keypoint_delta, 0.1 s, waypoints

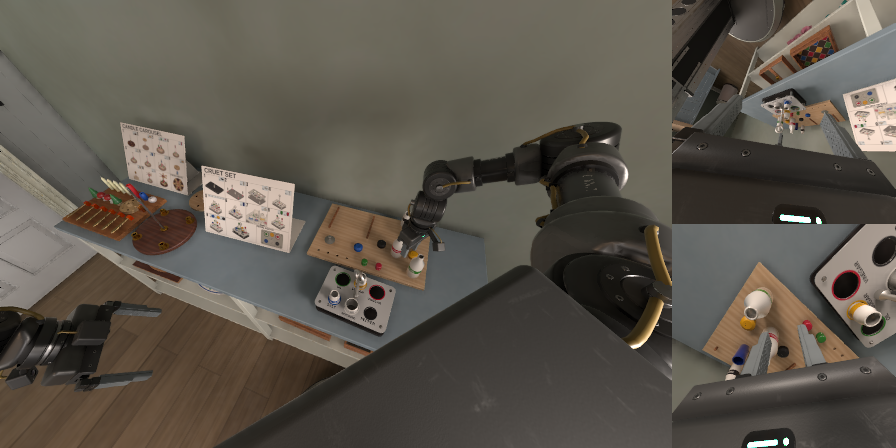R 245 636 426, 0 100 1, -82 0 -57, 38. L -375 497 114, 54 82 19, -33 0 94, 110. Base. Camera 816, 0 76 65, 100 0 0

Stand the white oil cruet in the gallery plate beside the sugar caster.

R538500501497500496503500504 L500500500501500499500500499 B500500500
